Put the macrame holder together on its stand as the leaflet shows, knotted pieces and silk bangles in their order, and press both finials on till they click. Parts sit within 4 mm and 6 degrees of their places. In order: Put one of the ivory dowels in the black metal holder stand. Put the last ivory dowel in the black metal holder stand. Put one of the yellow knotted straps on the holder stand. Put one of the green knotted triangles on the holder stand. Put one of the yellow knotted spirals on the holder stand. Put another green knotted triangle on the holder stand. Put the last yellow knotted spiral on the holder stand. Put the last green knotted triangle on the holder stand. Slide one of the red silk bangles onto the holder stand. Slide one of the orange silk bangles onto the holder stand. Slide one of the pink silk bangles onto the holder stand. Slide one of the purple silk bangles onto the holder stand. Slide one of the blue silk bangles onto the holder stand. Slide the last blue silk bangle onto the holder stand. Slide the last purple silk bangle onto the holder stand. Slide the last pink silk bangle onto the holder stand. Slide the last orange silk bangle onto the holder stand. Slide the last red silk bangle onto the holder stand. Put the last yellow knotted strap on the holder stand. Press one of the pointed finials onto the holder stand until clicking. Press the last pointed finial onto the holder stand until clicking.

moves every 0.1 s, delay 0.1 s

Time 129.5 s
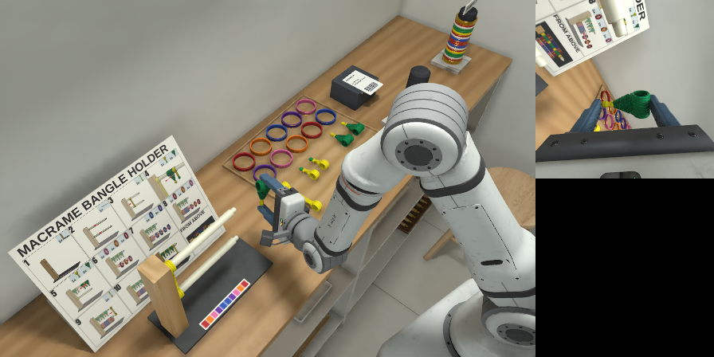C549 R494703415445521581505404528075e550600359

R483497479509484495500
R483497480509485496500
R486498484507488497500
R491499490505491498500
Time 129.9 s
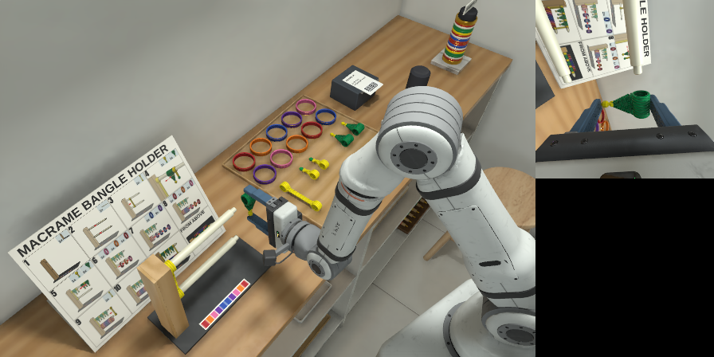C549 R487701407429515569493401515075e548601359

R496500495
hold
hold
hold
hold
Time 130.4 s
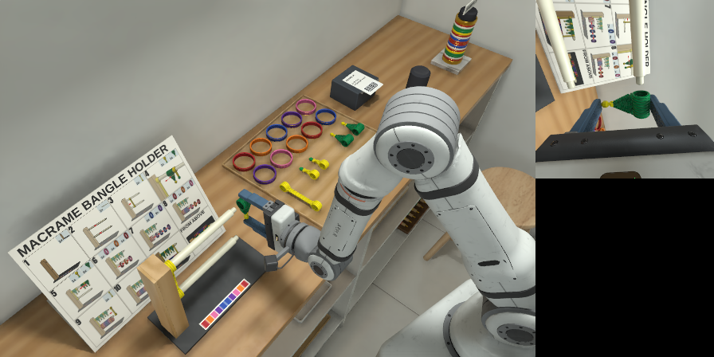C549 R485701405426514565491401511075e548602359

hold
R495499497500499499500
R491499493
R490499490500499499500
R491500489
